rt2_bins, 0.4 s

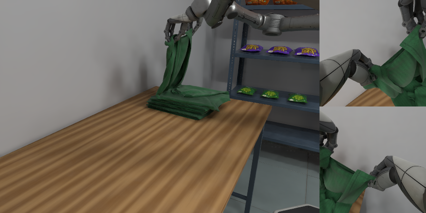R 811 -112 375, 31 0 -95, 95 0 31, 0, tips 17 43 135, 25 60 136, 7 58 137, -11 52 131. L 819 69 349, 31 -3 -95, -95 10 -31, 1, tips 18 -46 133, 25 -63 135, 7 -63 136, -11 -56 132. Base. Camera 258 1124 475, 48 -80 -36, -86 -52 0

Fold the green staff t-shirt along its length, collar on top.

0 114 128 119 128 122 128 254 128 128 128 128 128 128 128 128 128 128 128 128 115 129 119 127 122 127 255 128 128 128 128 128 128 128 128 128 128 128 128 128 128 128
